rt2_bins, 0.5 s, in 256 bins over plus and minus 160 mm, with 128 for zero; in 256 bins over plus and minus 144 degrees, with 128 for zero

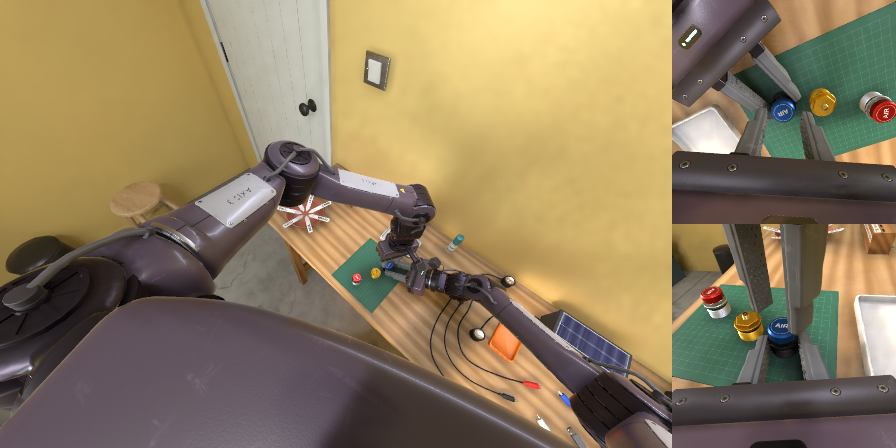R 478 -33 17, 11 92 -38, 99 -12 0, 31. L 479 -22 61, 0 1 -100, -63 77 1, 35. Base. Camera 123 25 734, 52 21 -82, 37 -93 0

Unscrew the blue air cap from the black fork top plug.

0 128 128 128 128 128 128 255 128 127 121 128 128 128 173 128 128 128
